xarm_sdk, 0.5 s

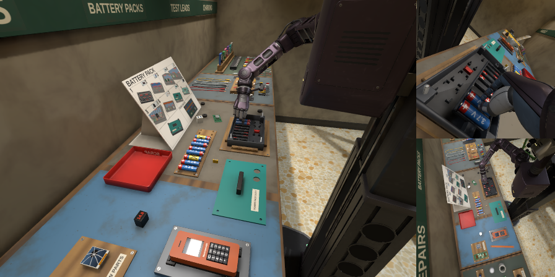R 344 -252 833, 1 0 -100, -24 97 0, 0, tips 12 32 104, 13 48 106, 5 36 63, -8 34 55, -18 33 50. Base. Camera 98 540 1266, 40 -74 -54, -88 -47 -1
arm.set_servo_cartesian([343.6, -252.2, 832.9, 179.9, 0.4, -166.3])
arm.set_gripper_position(0)
arm.move_thumb(11.6, 31.9, 104.1)
arm.move_index(13.2, 48.3, 105.8)
arm.move_middle(4.8, 36.1, 62.8)
arm.move_ring(-8.4, 33.7, 55.3)
arm.move_little(-18.0, 33.2, 49.9)
base.move(0.0, 0.0, 0.0)

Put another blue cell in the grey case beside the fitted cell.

arm.set_servo_cartesian([364.7, -209.4, 860.6, 179.8, 0.1, -166.2])
arm.set_gripper_position(149)
arm.move_thumb(12.6, 20.4, 104.4)
arm.move_index(12.0, 56.0, 105.1)
arm.move_middle(4.8, 36.1, 62.9)
arm.move_ring(-8.7, 33.8, 56.1)
arm.move_little(-17.8, 33.3, 50.0)
base.move(0.1, 0.0, 0.0)
